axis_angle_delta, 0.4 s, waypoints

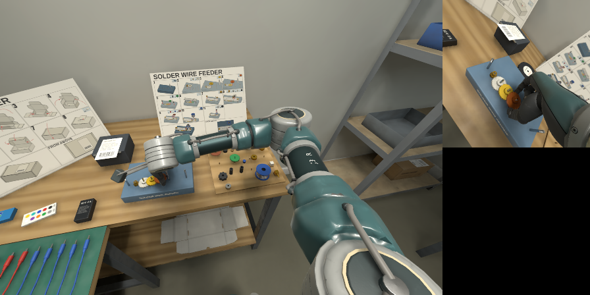R 540 -47 61, 0 0 -100, 100 6 0, 23, tips 15 20 124, 15 71 125, 7 45 63, -10 43 56, -22 42 50. Base. Head -31 44. Camera 124 -45 553, 61 -37 -70, -52 -86 0

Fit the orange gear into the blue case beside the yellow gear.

position: 0.0 0.0 0.0; gripper: 3.1; thumb: 0.0 -0.5 0.0; index: 0.0 0.7 0.0; middle: 0.0 -0.1 0.4; ring: 0.0 -0.1 0.1; little: 0.0 -0.2 0.2
base: 0.0 0.0 0.0
head: 0.1 0.0
